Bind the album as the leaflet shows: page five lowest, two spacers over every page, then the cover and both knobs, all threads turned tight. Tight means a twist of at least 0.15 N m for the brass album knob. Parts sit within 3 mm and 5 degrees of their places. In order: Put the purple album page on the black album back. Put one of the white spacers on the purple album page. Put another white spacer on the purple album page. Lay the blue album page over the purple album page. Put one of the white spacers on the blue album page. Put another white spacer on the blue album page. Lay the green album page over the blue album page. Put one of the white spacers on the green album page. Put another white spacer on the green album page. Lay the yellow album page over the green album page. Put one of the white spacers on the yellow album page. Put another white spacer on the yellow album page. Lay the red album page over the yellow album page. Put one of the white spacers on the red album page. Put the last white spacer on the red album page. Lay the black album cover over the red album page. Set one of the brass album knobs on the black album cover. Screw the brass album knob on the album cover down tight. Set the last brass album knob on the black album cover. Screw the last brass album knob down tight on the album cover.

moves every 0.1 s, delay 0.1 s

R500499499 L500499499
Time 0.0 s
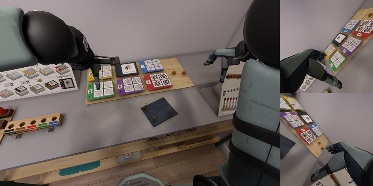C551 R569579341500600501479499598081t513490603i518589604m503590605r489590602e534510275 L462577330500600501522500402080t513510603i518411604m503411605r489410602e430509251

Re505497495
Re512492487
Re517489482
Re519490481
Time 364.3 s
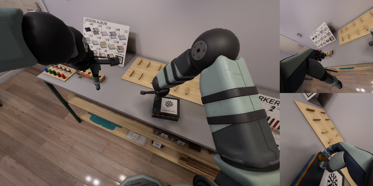C551 R525647363498600500552501585018t511524604i521555605m505553605r492535548e534543309 L462577329500600500522500402080t513510603i518411604m503411605r489410602e430509251

R499499499499552498500t504509497i499495498m501499499r500501499
R499499499499550499500t503507498i499496498
R499499498500546499500t503508498i499494498
R499499498500538499500t504512497i498492498m500495499
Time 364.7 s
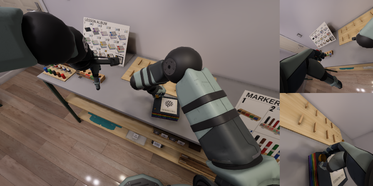C552 R524647362499600500597501526019t512524604i520556605m506554604r492536547e522556310 L462577329500600500522500402080t513510603i518411604m503411605r489410602e430509250

R500499498500529500500
R500499498500516500500t504512497
hold
hold
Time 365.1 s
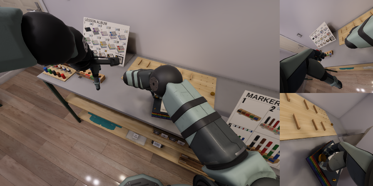C552 R524647362499600500600501498018t512524604i520556605m506553605r492536547e517565310 L462577329500600500522500402080t513510603i518411604m503411605r489410602e430509250

hold
Rt504513496i499490497m499496498
hold
R501498498
Rt504512497i498491498m500497499
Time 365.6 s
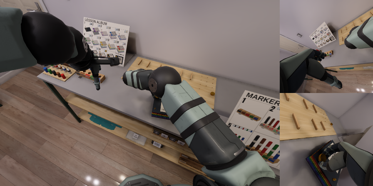C551 R524647362499600500600501499017t512524604i521556605m505552604r492536547e517565310 L462577329500600500522500402080t513510603i518411604m503411605r489410602e430509250

R502498498t504508498i498493498m500499499
Rm500499500
Rt503510498i498492498
Rt503512497i498491498m500498499
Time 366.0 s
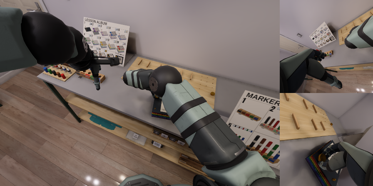C552 R524647362499600500600501499018t513524604i520556605m505553604r492536547e518565310 L462577329500600500522500402080t513510603i518411604m503411605r489410602e430509250

R501498498500499501500t502509497i499494498m500498499
R501499498500497501500t501502500i500498500m500499500
R501499498500492500500t500499500i500501500m500501500
R501498498500481500500
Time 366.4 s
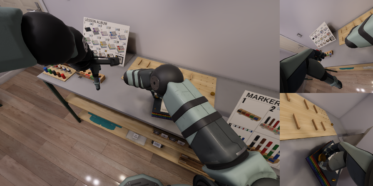C552 R524647362499600500600501503019t513523605i520557606m505552604r492536547e519562310 L462577329500600500522500402080t513510603i518411604m503411605r489410602e430509250

R501499498500471500500t500499500i500501500m500502500
R501499498501465501500i500501500m500502500
R501499499500462501500t500497499i500503499m500504500
R500500499500460501500
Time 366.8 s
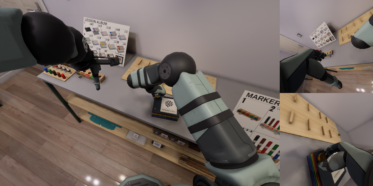C551 R525647362499600500588501547022t513522605i520559606m505555604r492536547e527549310 L462577329500600500522500402080t513510603i518411604m503411605r489410602e430509251

R501500499501459501500t500498500
R501499499501459501500
R501499499501463501500
R500499499500479501500i500499501
